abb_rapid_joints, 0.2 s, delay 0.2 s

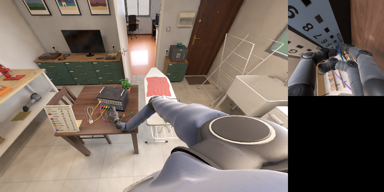R joints 54 19 -124 62 63 -47 -70, 961 -125 823, 100 1 -7, -6 54 -84, 0, tips 0 -7 166, 15 17 176, -15 -25 119. Torso joints 916. Base. Camera 127 -50 1737, 61 -39 -69, -54 -84 0
MoveAbsJ [53.6,19.5,-124.3,61.8,62.6,-46.7,-70.5], vmax, fine, tool0;
g_MoveTo 0.0;
Set_thumb [0.0,-7.3,165.9];
Set_index [15.2,16.8,176.0];
Set_middle [-15.2,-25.4,119.0];
Set_torso [916.3];
Set_base [0.0,0.0,0.0];

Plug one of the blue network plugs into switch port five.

MoveAbsJ [52.0,20.1,-121.2,61.2,62.9,-43.5,-73.2], vmax, fine, tool0;
Set_thumb [0.0,3.0,158.7];
Set_index [15.2,0.5,168.9];
Set_middle [-15.2,-24.9,118.8];
